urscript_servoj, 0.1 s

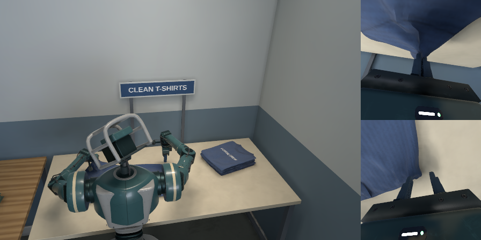R joints 77 28 -78 49 -105 80 -65, 644 -274 877, 14 0 -99, 99 -8 14, 44. L joints 56 29 -53 65 40 -53 23, 704 230 862, 67 -8 -74, 13 99 0, 2. Torso joints 385. Base. Camera -985 -22 2045, 87 -19 -46, -19 -98 3
servoj([1.3482, 0.4907, -1.3563, 0.8566, -1.8397, 1.3879, -1.1364]) # right
rq_move(154) # right
servoj([0.9746, 0.4976, -0.9246, 1.1352, 0.6970, -0.9299, 0.4054]) # left
rq_move(249) # left
set_torso([0.385])
set_base([0.000, 0.000, 0.0000])

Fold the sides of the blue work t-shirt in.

servoj([1.3347, 0.4296, -1.3616, 0.7700, -1.8314, 1.3956, -1.1219]) # right
rq_move(253) # left
